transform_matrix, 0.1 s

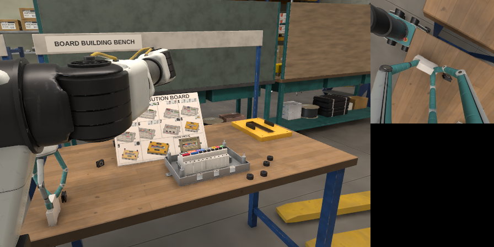R 392 -43 65, 0 1 -100, 100 -8 0, 28, tips 0 -47 201, 6 5 199, -5 5 199. Base. Camera -373 -204 497, 89 -33 -30, -35 -93 -3
matrix: 0.081 0.997 -0.001 0.392 0.997 -0.081 0.005 -0.043 0.005 -0.002 -1.000 0.065; gripper: 0.028; thumb: 0.000 -0.047 0.201; index: 0.006 0.005 0.199; middle: -0.005 0.005 0.199
base: 0.000 0.000 0.000

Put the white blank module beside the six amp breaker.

matrix: 0.081 0.997 -0.001 0.392 0.997 -0.081 0.005 -0.043 0.005 -0.002 -1.000 0.064; gripper: 0.032; thumb: 0.000 -0.020 0.197; index: -0.011 -0.022 0.186; middle: 0.011 -0.022 0.186
